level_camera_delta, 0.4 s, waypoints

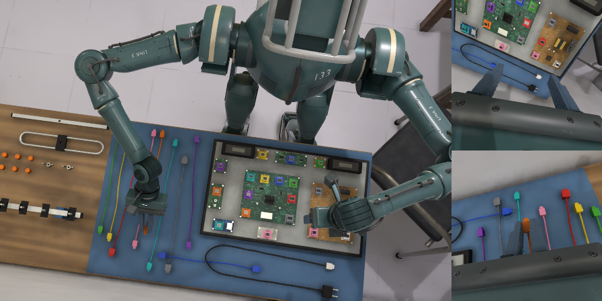R -223 1341 54, -11 70 -70, -99 -1 15, 13. L 256 1146 67, -9 100 1, 100 9 3, 77. Base. Camera 1420, 1 98 21, 100 -1 0

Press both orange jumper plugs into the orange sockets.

R548366536516500497487 L420497493512455521456 B500500500
